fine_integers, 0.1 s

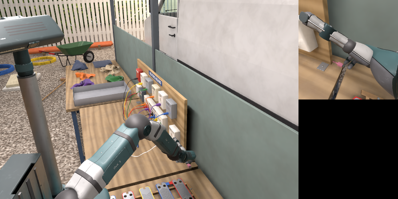R 502 573 84, -13 52 -85, 97 25 0, 40, tips 122 2 32, 21 60 126, 2 53 121. Base. Camera 305 -545 964, 1 92 -40, 100 -3 -4
50175,57299,8410,-16279,-21036,-4755,3959,12223,162,3161,2138,5988,12577,215,5254,12143,0,0,0

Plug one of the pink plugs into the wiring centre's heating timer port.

50165,57326,8428,-16268,-21028,-4750,4404,11423,-838,5961,2038,7188,12777,415,4754,11543,0,0,1
